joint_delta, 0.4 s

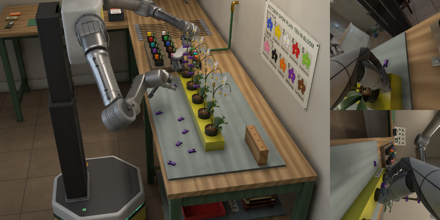R joints 12 61 -56 140 23 -29 -38, 441 -119 128, 70 25 -67, -26 96 9, 0, tips 18 42 122, 21 65 123, 7 48 69, -11 45 61. L joints 51 48 -62 100 105 -78 -101, 527 148 64, 11 -17 -98, 87 50 1, 0, tips 19 -46 120, 20 -55 121, 7 -49 67, -11 -47 60. Torso joints 813. Base. Camera 133 -1901 1163, 12 83 -54, 99 -16 -2

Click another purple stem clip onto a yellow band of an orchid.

R574523584515539360625500t503526485i503475485m500501499r500500499 L495496497491496503492500t503473487i505523485m500501501r500500500 T499 B500500500
